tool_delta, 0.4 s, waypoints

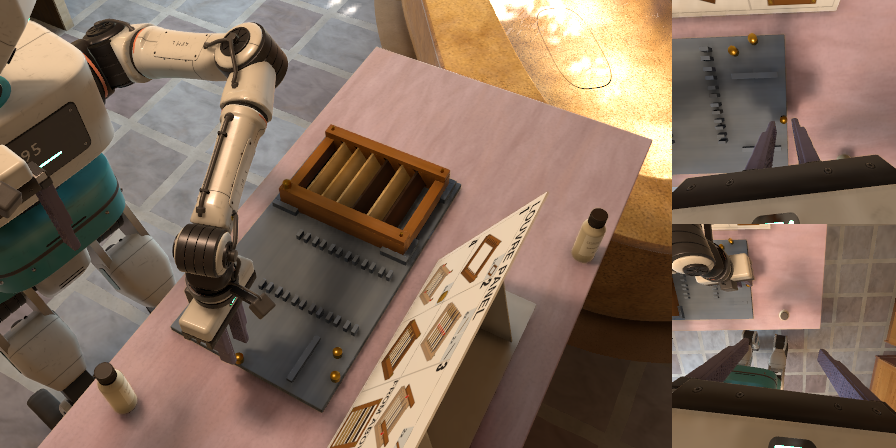R -406 690 462, 0 100 0, -64 0 -77, 128. L -191 961 504, 0 100 0, -41 0 -91, 29. Base. Camera 1023, -3 79 61, 100 3 0

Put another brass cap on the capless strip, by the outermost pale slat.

R500500500 L500500533500500500500 B500500500
